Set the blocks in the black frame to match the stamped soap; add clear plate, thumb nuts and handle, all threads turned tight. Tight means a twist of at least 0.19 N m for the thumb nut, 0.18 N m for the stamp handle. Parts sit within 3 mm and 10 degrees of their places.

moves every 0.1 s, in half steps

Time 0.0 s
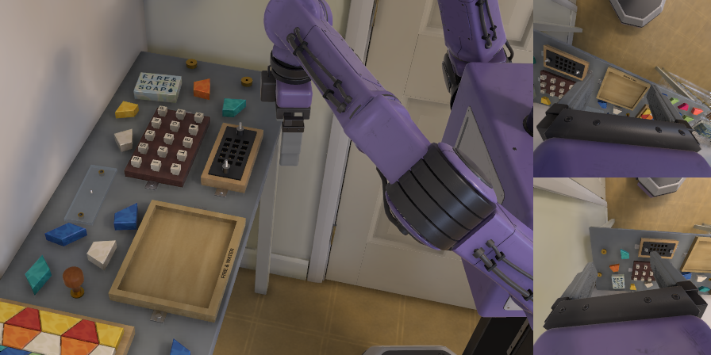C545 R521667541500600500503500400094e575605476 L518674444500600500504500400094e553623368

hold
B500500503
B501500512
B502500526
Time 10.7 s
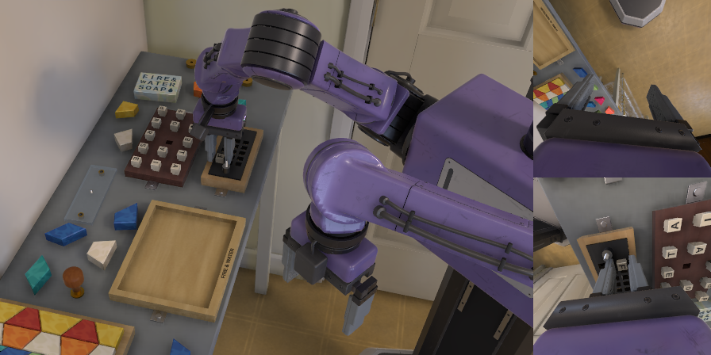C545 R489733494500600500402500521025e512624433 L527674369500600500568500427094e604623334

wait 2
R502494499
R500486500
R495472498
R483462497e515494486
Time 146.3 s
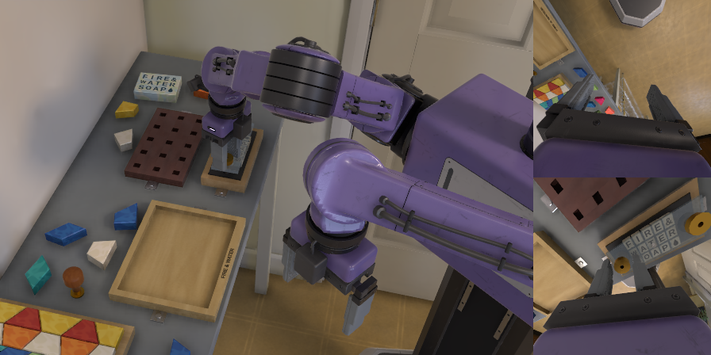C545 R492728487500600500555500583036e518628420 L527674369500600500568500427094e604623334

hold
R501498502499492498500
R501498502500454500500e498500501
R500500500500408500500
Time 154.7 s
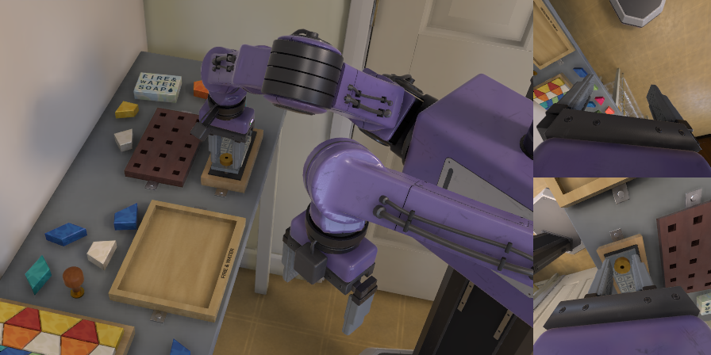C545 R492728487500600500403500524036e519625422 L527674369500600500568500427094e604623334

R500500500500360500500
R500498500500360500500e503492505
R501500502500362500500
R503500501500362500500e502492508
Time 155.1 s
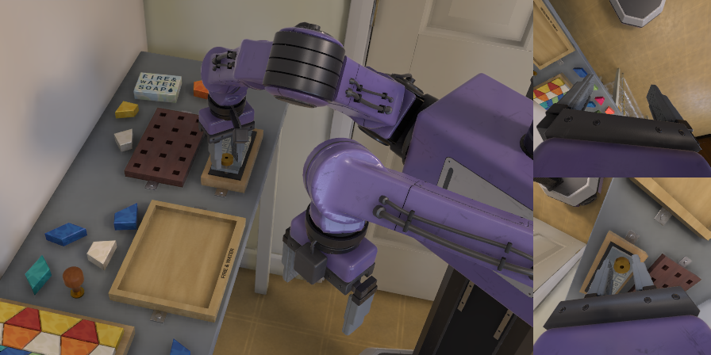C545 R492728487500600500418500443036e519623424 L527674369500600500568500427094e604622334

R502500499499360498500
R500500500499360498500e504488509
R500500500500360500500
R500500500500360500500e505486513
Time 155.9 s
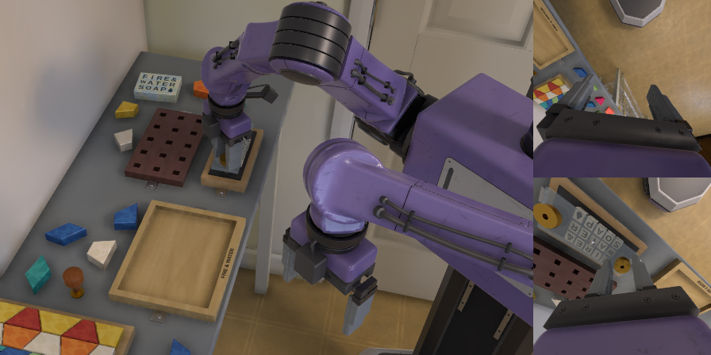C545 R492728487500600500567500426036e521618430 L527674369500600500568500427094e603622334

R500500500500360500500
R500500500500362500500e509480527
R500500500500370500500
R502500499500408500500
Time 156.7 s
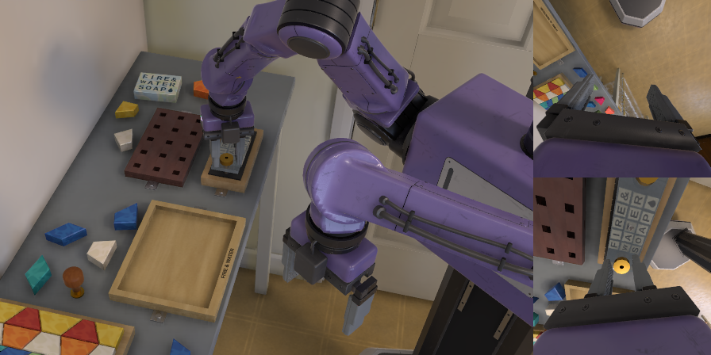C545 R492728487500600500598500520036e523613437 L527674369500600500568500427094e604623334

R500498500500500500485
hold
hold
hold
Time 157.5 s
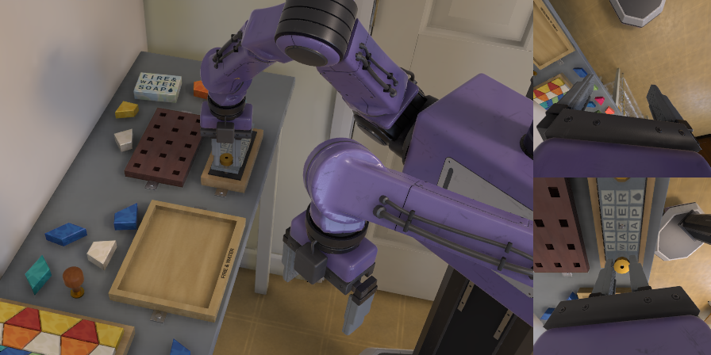C545 R492728487500600500599500487027e523614434 L527674369500600500568500427094e604623334

R501500502500638500500
R501500502500640500500e489524470
R500500500502640499500
R500500500502638499500e492522475
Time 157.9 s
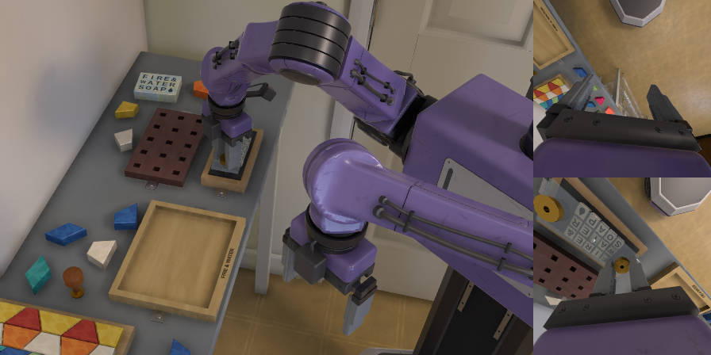C545 R492728487500600500556500417027e521618430 L527674369500600500568500427094e604623334

R500500500502638499500
R502500499502640499500e494520479
R503500501502640499500
R503500501502640499500e495520480
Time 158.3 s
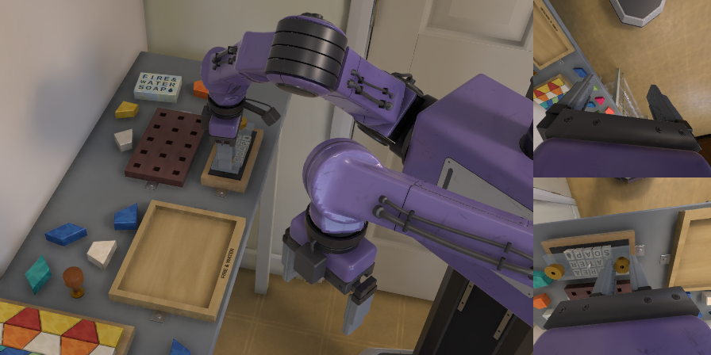C545 R492728487500600500476500403027e520621426 L527674369500600500568500427094e604623334

R503500501502640499500
R502500499502640499500e495518482
R502500499502640499500
R502500499502640499500e495516485
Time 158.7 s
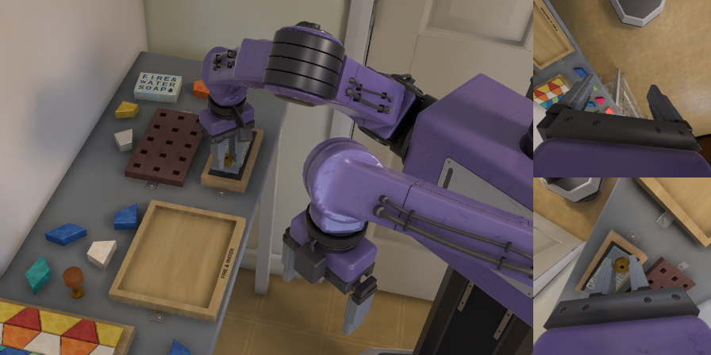C545 R492728487500600500411500454027e519624424 L527674369500600500568500427094e604623334

R502500499502640499500
R502500499501640497500e495514487
R500500500501638497500
R500500500501638497500e496514488
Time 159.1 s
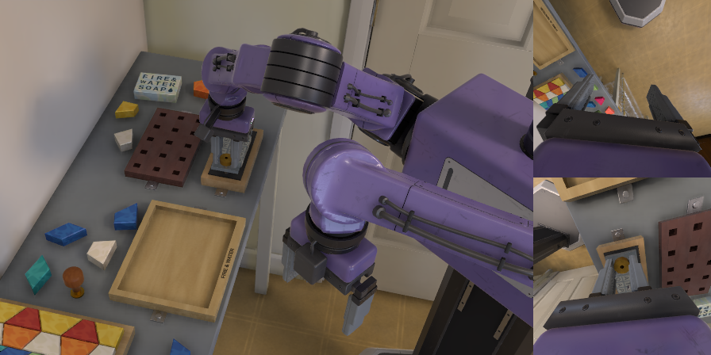C545 R492728487500600500407500536027e519625423 L527674369500600500568500427094e604623334

R500500500502640499500
R502500499502640499500e497510490
R500500500500640500500e496508493
R500500500500640500500
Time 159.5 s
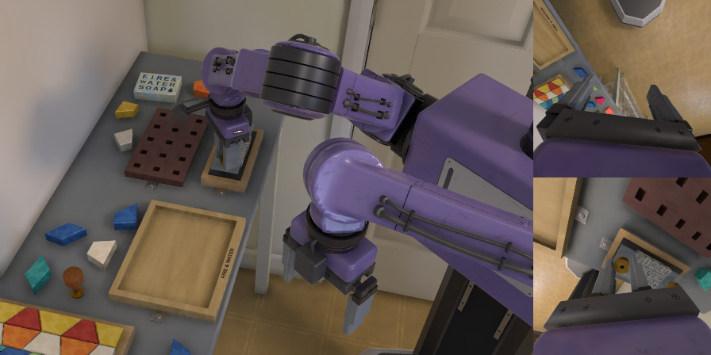C545 R492728487500600500465500594027e518627421 L527674369500600500568500427094e604622334

R500500500500640500500e498508496
R500500500499640498500
R500500500500632500500e497508495
R500500500500592500500
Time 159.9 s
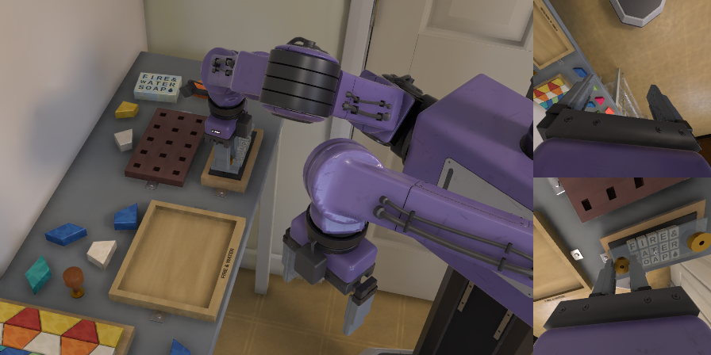C545 R492728487500600500544500590027e518628421 L527674369500600500568500427094e604623334

R500500500500548500500
hold
hold
hold
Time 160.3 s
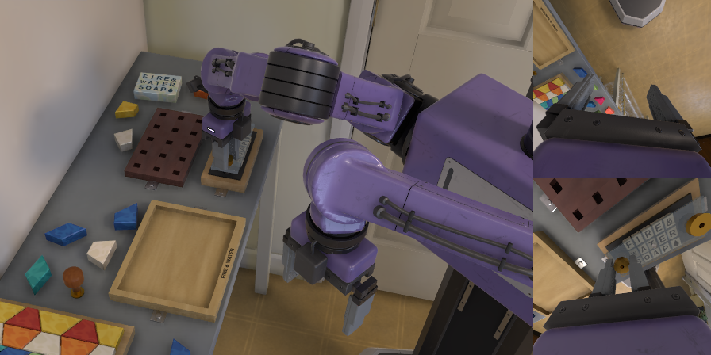C545 R492728487500600500555500583027e518628420 L527674369500600500568500427094e604623334

R501500502500500500510
R501500502500500500509
R500500500500492500500
R502498499500450500500
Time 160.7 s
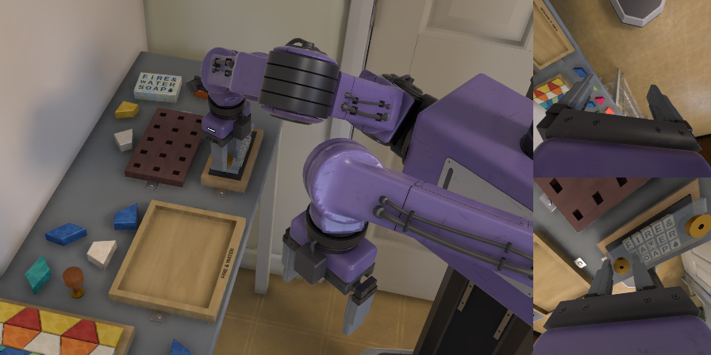C545 R492728487500600500553500585036e518628420 L527674369500600500568500427094e604623334

R502498499500402500500e501498502
R502500499500366500500
R500500500499354498500e499500503
R500500500499352498500
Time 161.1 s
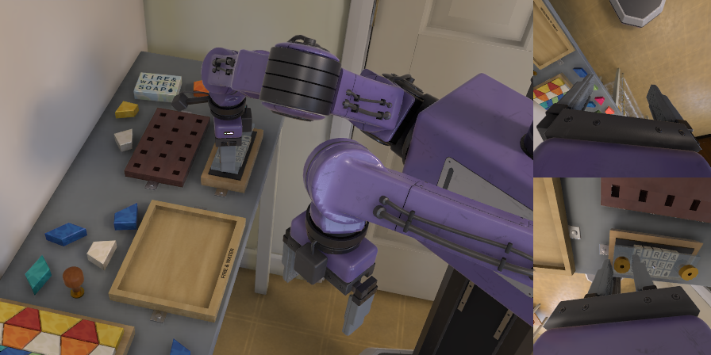C545 R492728487501600500479500598036e518627421 L527674369500600500568500427094e604622334

R500500500499352498500e500496504
R500500500498352501500e500494504
R500500500498352501500
R500500500498352501500e501494506
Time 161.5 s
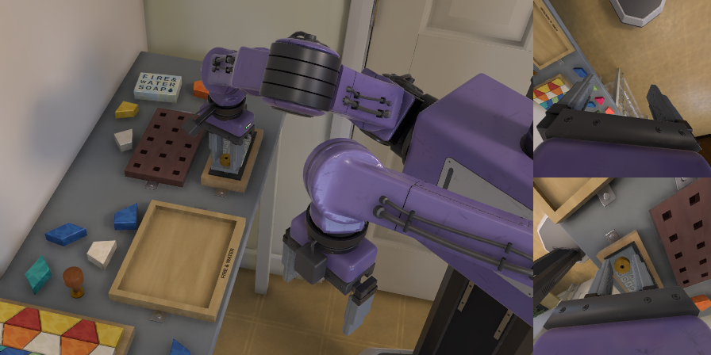C545 R492728487500600500410500544036e518626422 L527674369500600500568500427094e604622334

R500500500500352500500
R500500500500352500500e503494505
R500498500500352500500
R502498499500352500500e504490509
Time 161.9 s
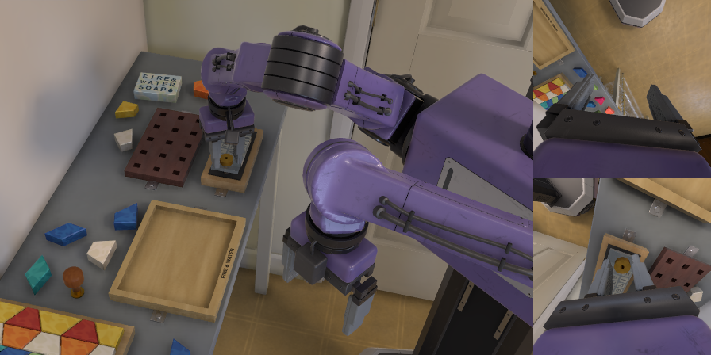C545 R492728487500600500409500458036e519625423 L527674369500600500568500427094e604623334

R500498500500360500500
R500500500500402500500e500496504
R500500500499448498500
hold
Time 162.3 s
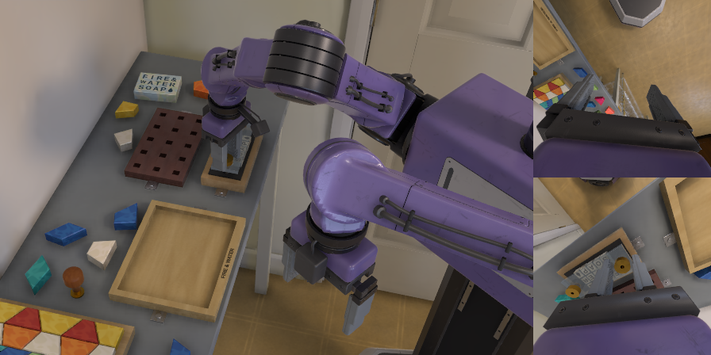C545 R492728487500600500445500416036e519623424 L527674369500600500568500427094e604622334

hold
hold
R502500499500502500485
hold
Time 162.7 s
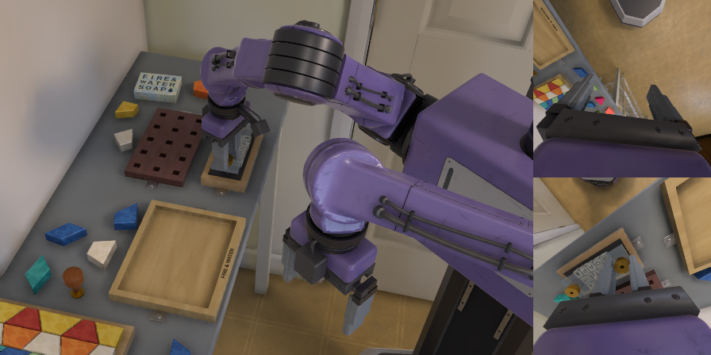C545 R492728487501600500445500416027e519623424 L527674369500600500568500427094e604622334

hold
hold
R500500500500506500500
R500500500500542500500
R500500500500584500500e497508495
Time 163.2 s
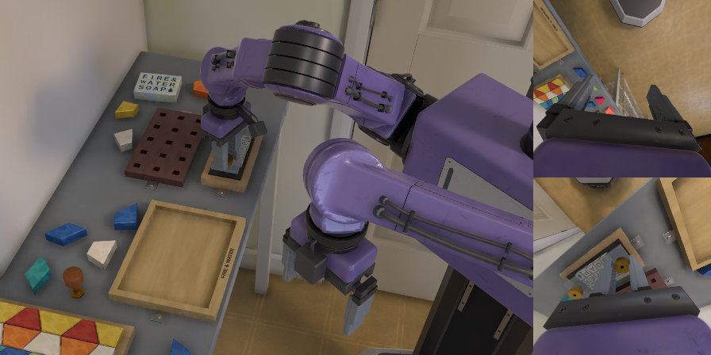C545 R492728487501600500435500424027e519623425 L527674369500600500568500427094e604622334

R500500500501616502500
R500500500503626501500e498512487
R501500502502628499500
R501500502502628499500e497512490
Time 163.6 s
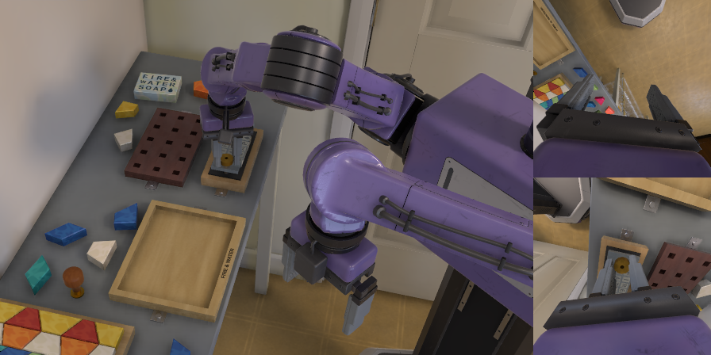C545 R492728487500600500401500490027e519625423 L527674369500600500568500427094e604622334

R501500502502628499500
R501500502502628499500e498512487
R501500502502628499500
R503500501502630499500e497510490
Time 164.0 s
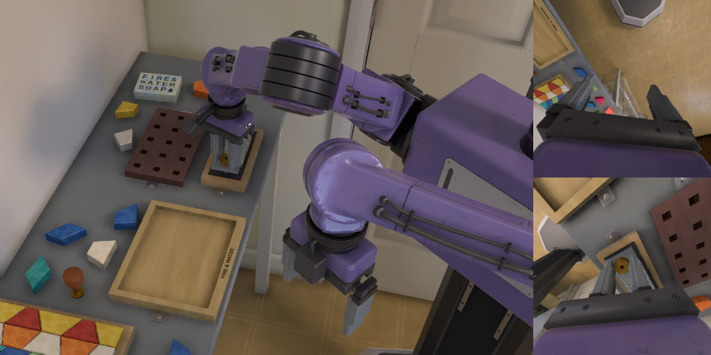C545 R492728487500600500421500562027e518626422 L527674369500600500568500427094e604623334

R502500499502630499500
R502500499502628499500e498510492
R502500499500616500500
R502500499500600500500e497508495
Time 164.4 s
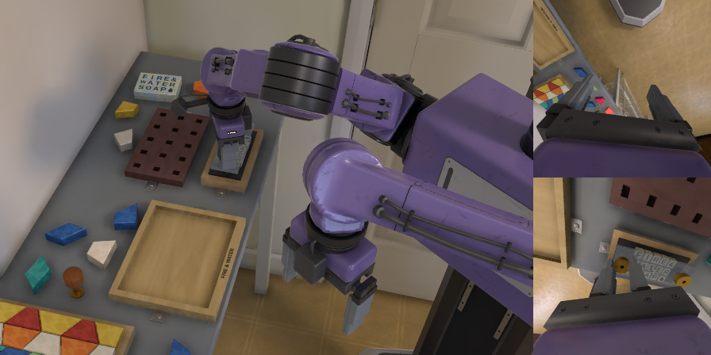C545 R492728487500600500482500598025e518627421 L527674369500600500568500427094e604622334

R502500499500580500500
R502500499500562500500
R502500499500538500500
hold
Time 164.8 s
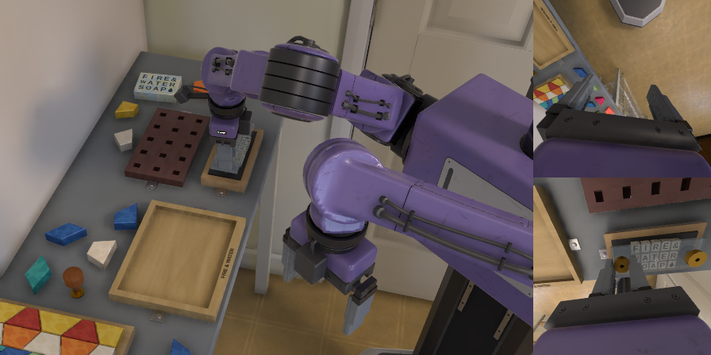C545 R492728487500600500515500599027e518628421 L527674369500600500568500427094e604623334

hold
hold
R500500500500504500512
hold
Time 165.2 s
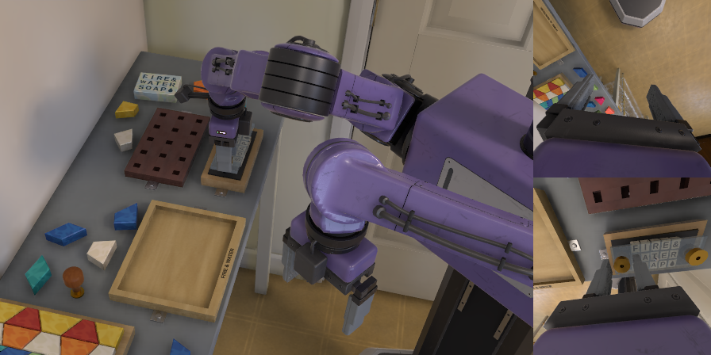C545 R492728487500600500517500599038e518627421 L527674369500600500568500427094e604623334

hold
hold
hold
R500494500
R500486500
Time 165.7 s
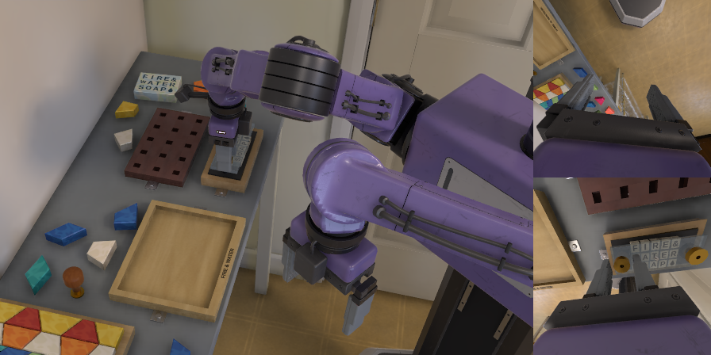C545 R492728487500600500517500598038e518627421 L527674369500600500568500427094e604623334

R498474496500496500500
R493466490500490500500
R476468470500466500500e529496477
R452478446500438500500e530502471
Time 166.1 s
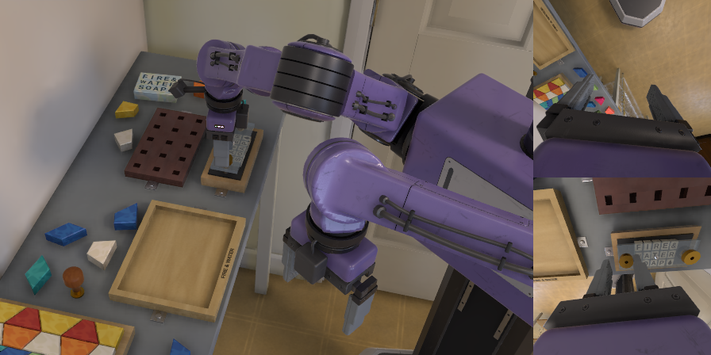C545 R490722484500600500506500600038e522626419 L527674369500600500568500427094e603623334

R430490419500406500500e530508467
R412496401500386500506e526508471
R402498390498374501500e518510478
R400500387497370499500e509496496
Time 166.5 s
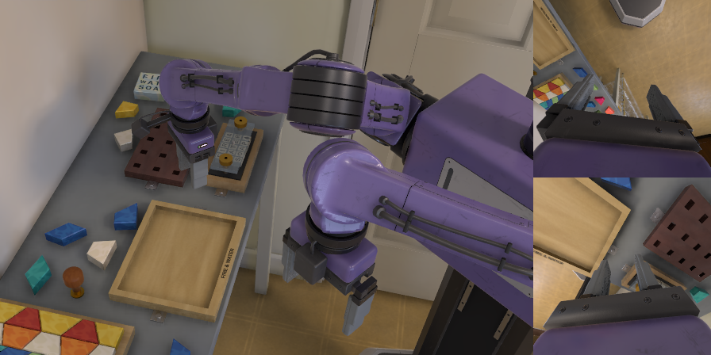C545 R475722467500600501442500581044e526627414 L527674369500600500568500427094e604622334

R400500387497368499500e499494507
R399500385498368501500e488500508
R399500385498370501500e479512504
R399500385498370501500e470520504
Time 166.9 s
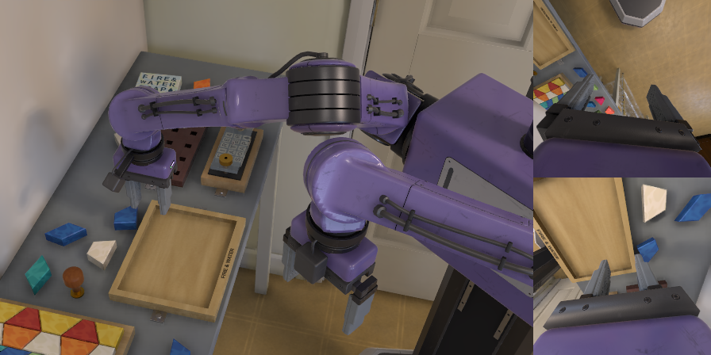C545 R458722447501600501401501515044e525628414 L527674369500600500568500427094e604622334

R399502385498370501500e462526508
R400502387498370501500e456532511
R402502390498372501500e450538516
R408500397498378501500e445544519
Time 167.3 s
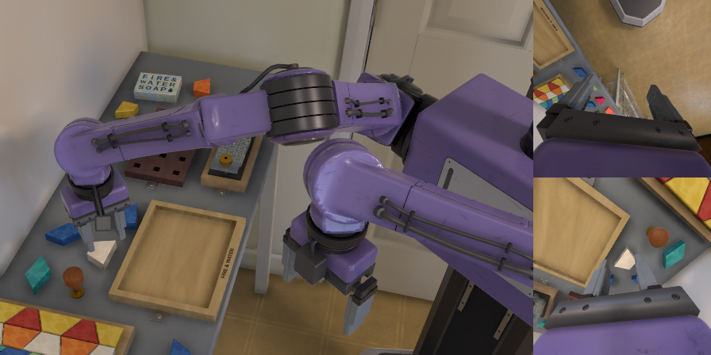C545 R441722427501600501419501441044e518633415 L527674369500600500568500427094e604623334

R424500415498400501500e451542518
R444502438498428501500e462534514
R469506466498460501500e476522510
R487510487e488514504
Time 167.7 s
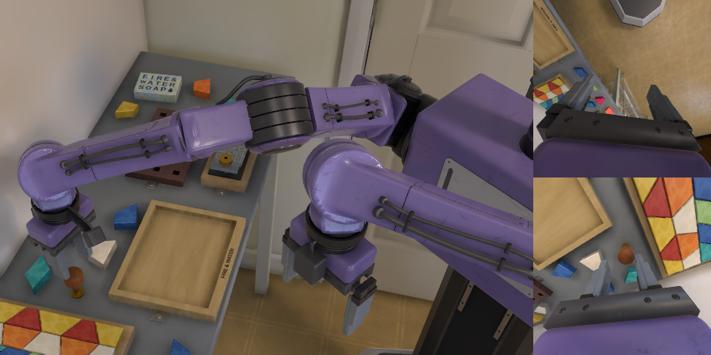C545 R431722416501600501450501413044e511640418 L527674369500600500568500427094e604623334

hold
hold
R500502500
hold
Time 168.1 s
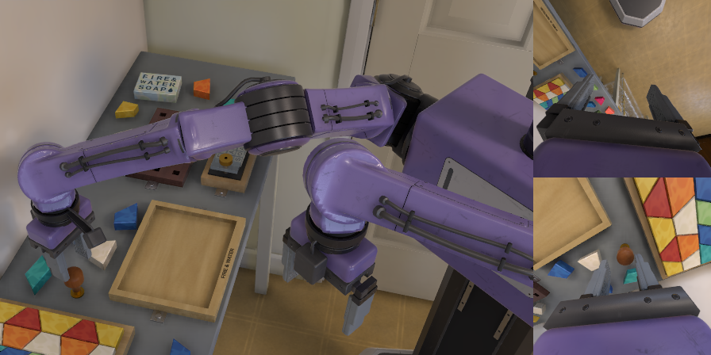C545 R431723417500600500451500413044e510641418 L527674369500600500568500427094e604623334

hold
R499506494
R497516490
R497532490
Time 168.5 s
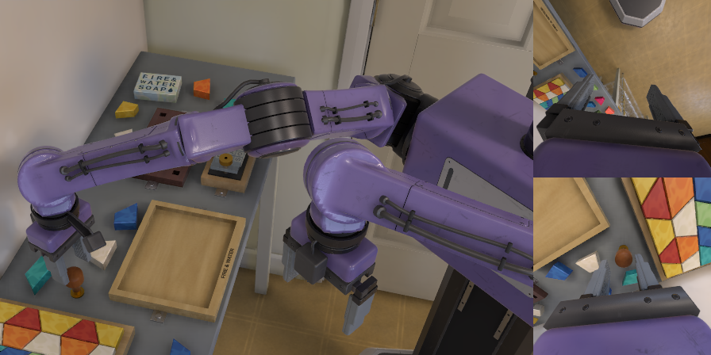C545 R431725415500600500450500413044e510641418 L527674369500600500568500427094e604623334

R497544495
R499544498
R500534500
hold
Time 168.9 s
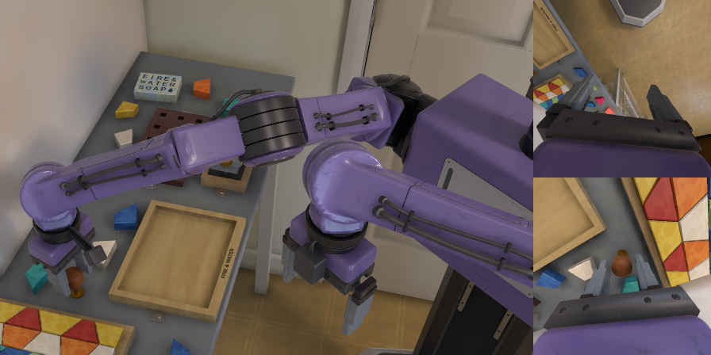C545 R431732415500600500450500413044e508645418 L527674369500600500568500427094e604623334

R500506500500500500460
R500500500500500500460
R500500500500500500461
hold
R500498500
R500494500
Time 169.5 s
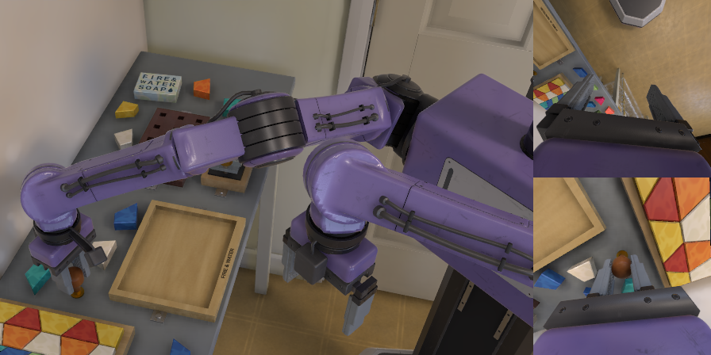C545 R431732415500600500450500413031e508645418 L527674369500600500568500427094e604623334

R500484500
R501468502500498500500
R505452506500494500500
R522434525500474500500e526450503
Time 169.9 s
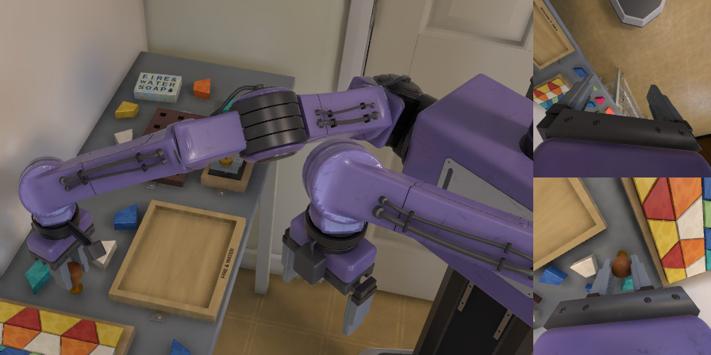C545 R431728415500600500451500413032e509643418 L527674369500600500568500427094e604623334

R539424550500452500500e540430504
R564424582500422500500e553414511
R581434607500400500500e559406524
R592454621499384498500e558410536
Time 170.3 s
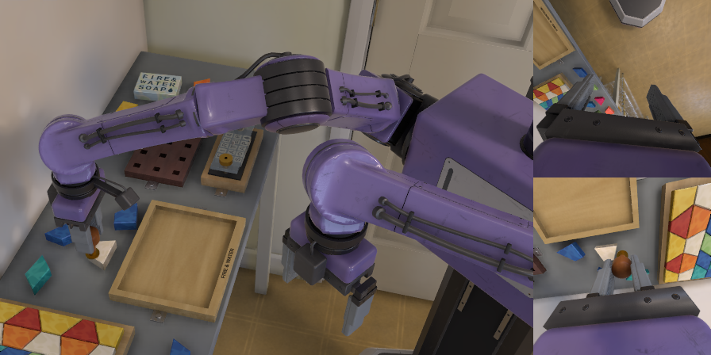C545 R440716427499600500489500401031e518629420 L527674369500600500568500427094e603623334

R595472627501380497500
R597486626501378497500
R597494626502378499500
R597498626502378499500e540436574
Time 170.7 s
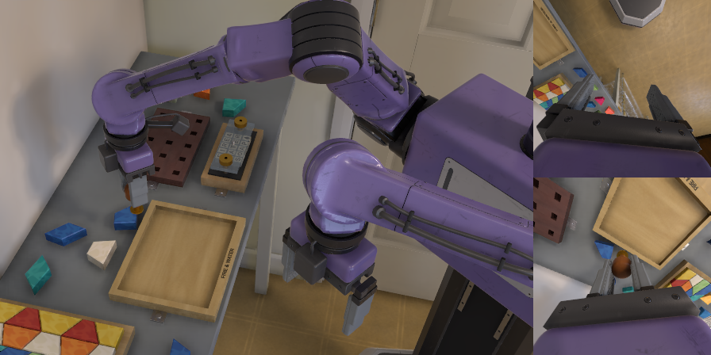C545 R456712449500600499558500418031e526615430 L527674369500600500568500427094e603623334

R597500626502378499500e539442581
R597500626502380499500e541448589
R596502624501378497500e539460577
R596502624502378499500e531474549
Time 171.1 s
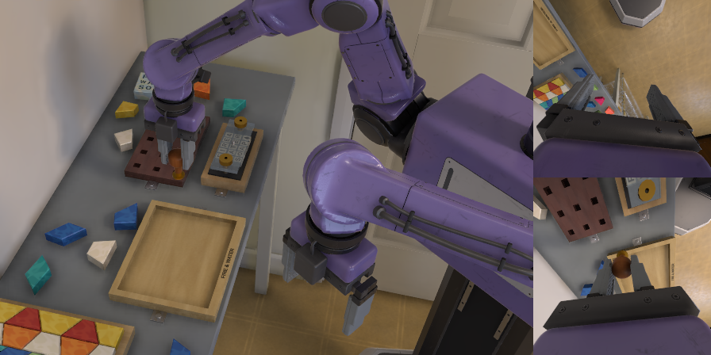C545 R473712471500600499598500478031e533605445 L527674369500600500568500427094e603623334

R596502624502378499500e521486523
R595500622502382499500e514488524
R590500616502388499500e519486546
R573502595502410499500e521486559
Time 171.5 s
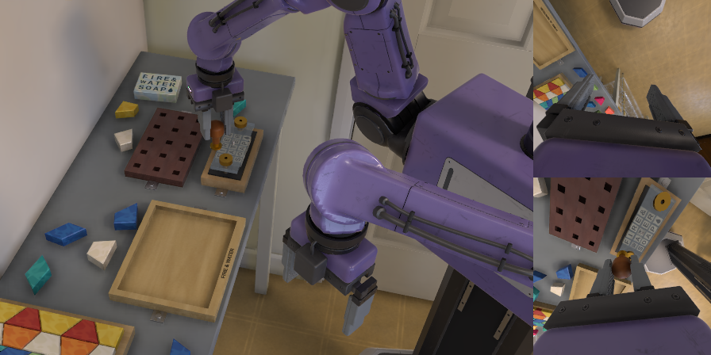C545 R489712492500600500588500547031e537602451 L527674369500600500568500427094e604623334

R553506570500434500500e519490555
R529506539502464499500e510496533
R513504516502484499500e503498514
hold
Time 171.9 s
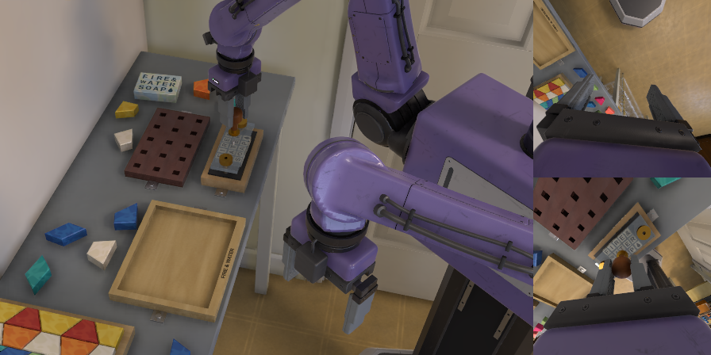C545 R495713501500600500570500571031e540601458 L527674370500600500568500427094e604623334

hold
hold
hold
hold
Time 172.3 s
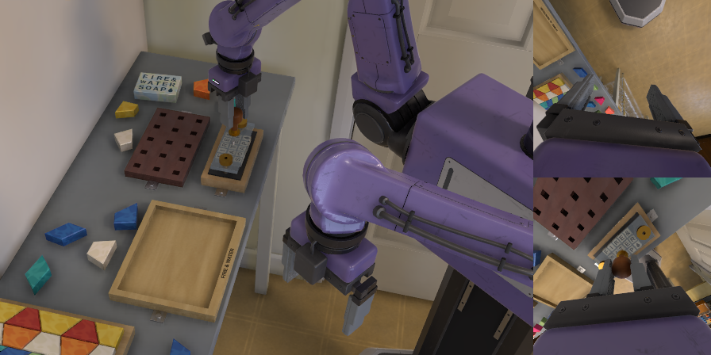C545 R495713501500600500570500571031e540601458 L527674369500600500568500427094e604622334

hold
R500498500
hold
hold
hold
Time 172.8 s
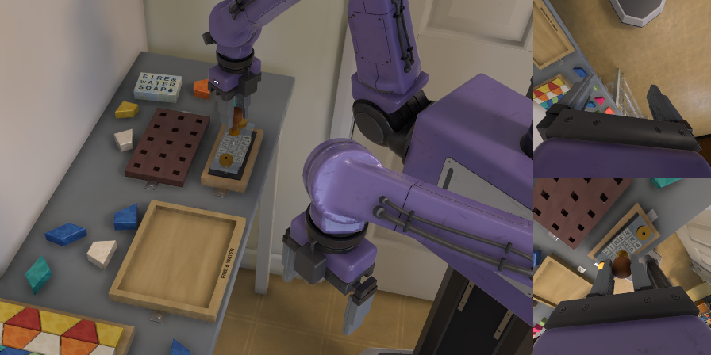C545 R495713501500600500570500571031e540601458 L527674369500600500568500427094e604622334

R500504500500512500500
R498508501500524500500
R498518501500538500500
R498522501500542500500
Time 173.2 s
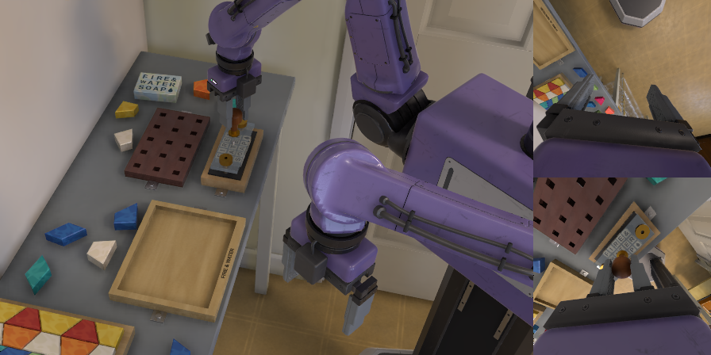C545 R495714501500600500578500562031e538601458 L527674369500600500568500427094e604622334

R500522500500532500500
R500516500
R500512500
R500508500
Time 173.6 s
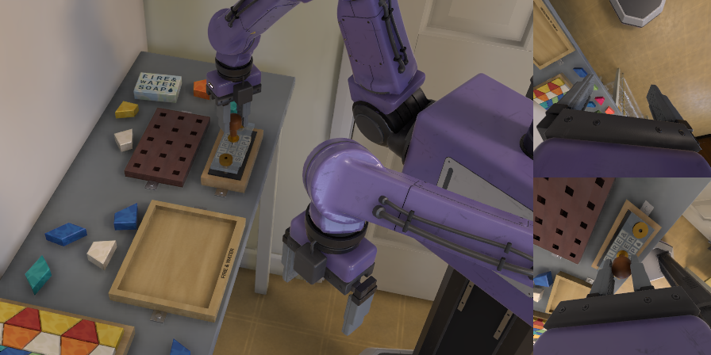C545 R495718501500600500586500551031e535602458 L527674369500600500568500427094e604622334

R500508500
R500508500
R500508500
R502506499
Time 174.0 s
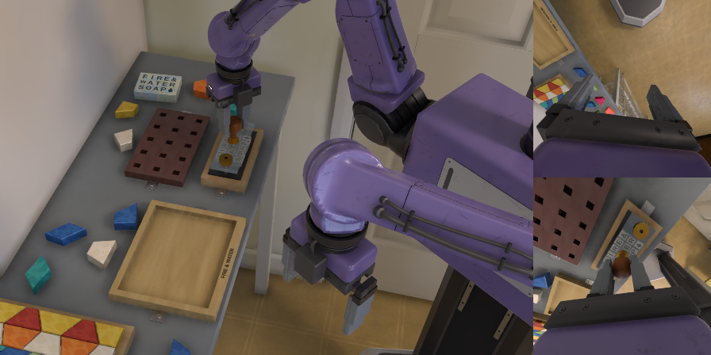C545 R495719501500600500586500551031e534603459 L527674369500600500568500427094e604622334

R502508499
hold
hold
R500502500e496504493
R500494500e499502489
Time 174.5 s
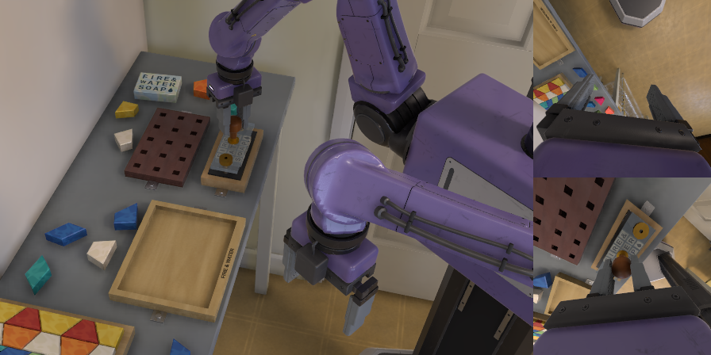C545 R495719501500600500586500551031e534603459 L527674369500600500568500427094e604623334

R500486500
R500476500
R502472499
R502472499
